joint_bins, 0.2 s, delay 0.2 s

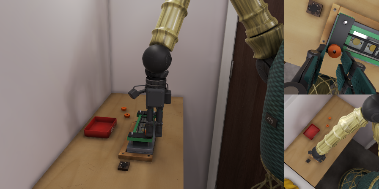R joints 151 10 27 128 -38 -34 60, 550 -66 985, 1 1 -100, -13 -99 -1, 32. Torso joints 609. Camera 631 663 1364, -5 -94 -34, -100 5 1

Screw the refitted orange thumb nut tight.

134 112 120 126 156 138 184 52 128
